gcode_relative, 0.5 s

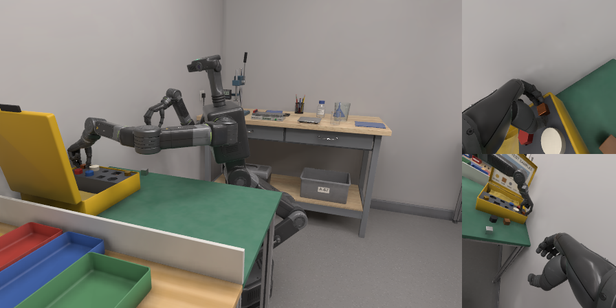R 393 -286 982, 18 21 -96, 83 50 26, 48, tips 15 15 124, 21 78 125, 4 79 125, -13 79 121, -27 81 109. L 690 65 870, 4 -2 -100, -88 47 -5, 29, tips 15 -24 124, 24 -69 126, 6 -68 125, -10 -40 62, -21 -39 56. Base. Camera 258 1408 1307, -17 -94 -29, -98 18 2

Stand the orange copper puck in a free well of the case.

T1 G91 G1 X0.0 Y0.0 Z0.0 A0.0 B0.0 C0.0 S48.5
T2 G91 G1 X-0.1 Y-0.1 Z11.5 A0.0 B0.0 C0.0 S31.4
T2 M100 (ring) 0.0 0.0 2.6
T2 M100 (little) -0.2 0.1 1.5
